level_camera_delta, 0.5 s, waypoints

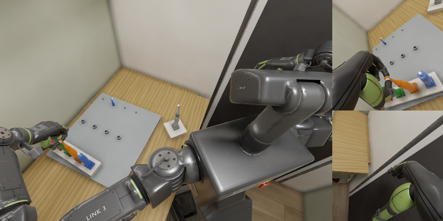R 459 497 536, 0 100 1, -57 0 82, 96, tips 15 -12 123, 21 106 124, 4 106 125, -13 107 122, -28 104 102. L -378 617 280, 0 100 0, -36 0 -93, 1, tips 17 -35 107, 18 -56 109, 7 -45 63, -10 -43 56, -22 -41 51. Base. Camera 848, 4 81 58, 100 -5 0

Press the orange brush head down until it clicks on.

R500500500500501500500 L500492501500498500517t500511501i498487499m500502506r500502504l500500503
